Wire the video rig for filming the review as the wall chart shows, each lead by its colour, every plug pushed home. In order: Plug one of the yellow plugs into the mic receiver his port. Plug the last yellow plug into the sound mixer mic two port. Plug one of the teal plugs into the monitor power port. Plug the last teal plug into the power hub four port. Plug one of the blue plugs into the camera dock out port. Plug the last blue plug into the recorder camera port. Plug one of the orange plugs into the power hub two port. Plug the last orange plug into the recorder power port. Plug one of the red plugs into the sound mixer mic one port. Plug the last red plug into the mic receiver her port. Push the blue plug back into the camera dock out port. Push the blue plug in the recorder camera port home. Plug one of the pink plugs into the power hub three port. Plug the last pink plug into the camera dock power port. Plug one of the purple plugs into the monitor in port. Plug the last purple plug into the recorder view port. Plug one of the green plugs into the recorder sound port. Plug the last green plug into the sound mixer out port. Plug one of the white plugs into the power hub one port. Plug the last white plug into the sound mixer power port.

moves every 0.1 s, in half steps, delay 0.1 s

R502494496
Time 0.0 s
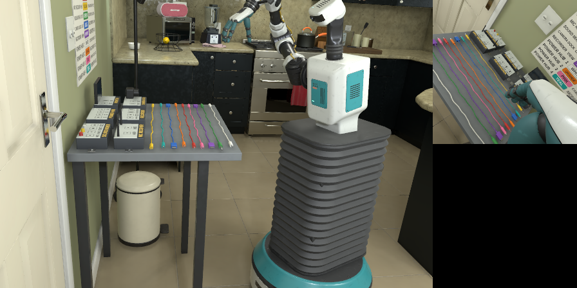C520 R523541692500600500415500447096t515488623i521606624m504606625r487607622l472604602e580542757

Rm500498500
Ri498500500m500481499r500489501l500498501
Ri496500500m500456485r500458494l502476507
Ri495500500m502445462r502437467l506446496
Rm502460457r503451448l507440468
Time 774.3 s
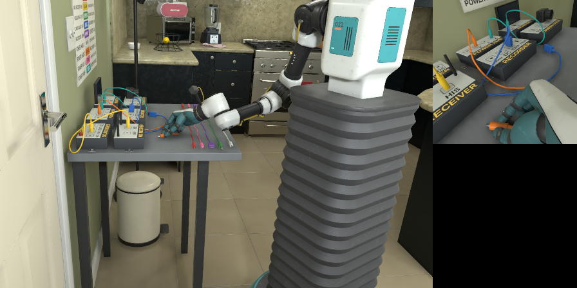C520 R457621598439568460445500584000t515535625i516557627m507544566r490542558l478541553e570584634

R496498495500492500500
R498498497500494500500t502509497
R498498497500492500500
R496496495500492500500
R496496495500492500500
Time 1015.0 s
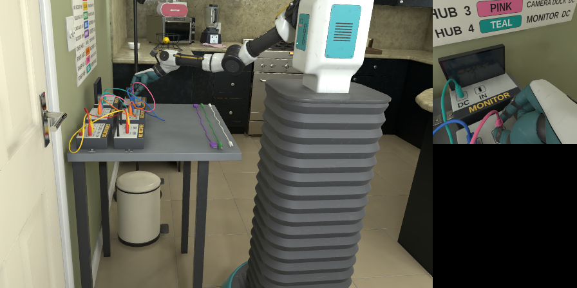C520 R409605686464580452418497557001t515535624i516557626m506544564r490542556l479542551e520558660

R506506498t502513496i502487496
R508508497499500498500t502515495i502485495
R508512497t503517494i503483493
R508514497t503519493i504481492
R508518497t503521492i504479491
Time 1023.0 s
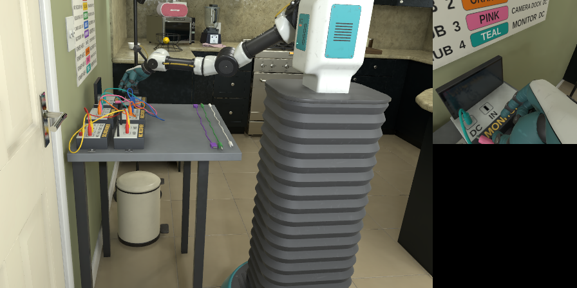C520 R398600678451580464441501581012t515529624i515568626m506543574r490540566l479539560e512558646

R502522489
R503518488
R506514485i500499500
R507510482
R510506483i500498500
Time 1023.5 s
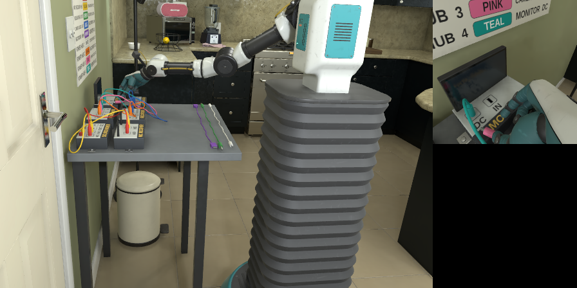C520 R398606675451580464442501581011t515529624i515567626m506543574r490540566l479539560e511558643

R509504486
R507502490
hold
Ri500499499
hold
Rt500500501i500499500
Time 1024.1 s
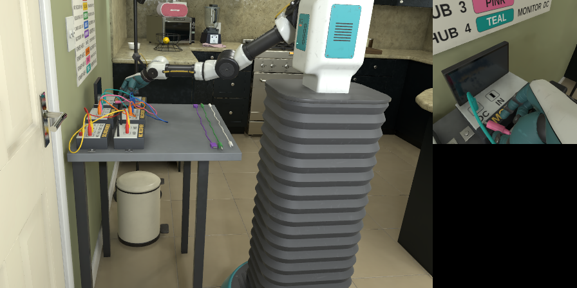C520 R399607673451580464442501581010t515529624i515565625m506543574r490540566l479539560e513560642

R502502496
R501508494
R499512496
R500512497
R502512499
R504512499t500501499
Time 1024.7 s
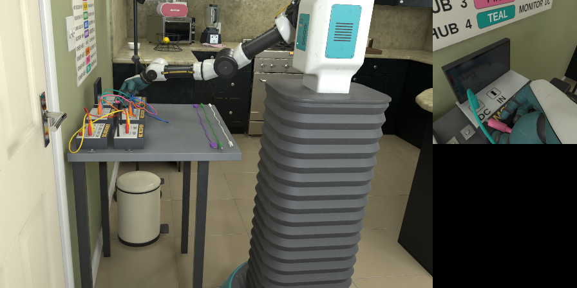C520 R398610673451580464442501581010t515529625i515565626m506543574r490540566l479539560e511559641

hold
R504504499
Ri499500499
Rt499500500
Rt498500500
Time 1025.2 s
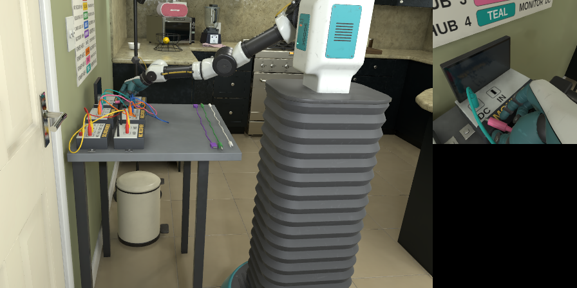C520 R398611673451580464442500581009t516530624i516564625m506543574r490540566l479539560e510557641

R506502498500502500500
R506502498502504499500
R506500498502506496500t499499500i499501501
R506500498504506495500
R505500496504506495500
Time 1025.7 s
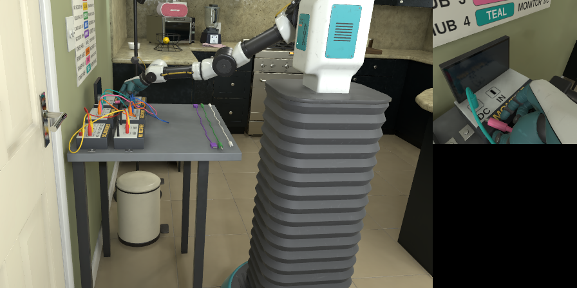C520 R398611673451581466444501583009t515529624i515563625m506543575r490540566l479539560e509557640

R505498496505506496500i499502500
R504498495502506496500
R504498495502506496500
R504498495503504498500
R505498496503504498500
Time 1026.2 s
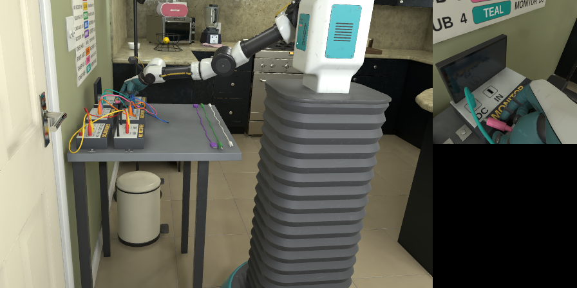C520 R398611673453583470448501585010t514529624i515564625m506543575r490540566l479539560e508557638

R505500496
R503500498502504499500t501500500
hold
R505500496
hold
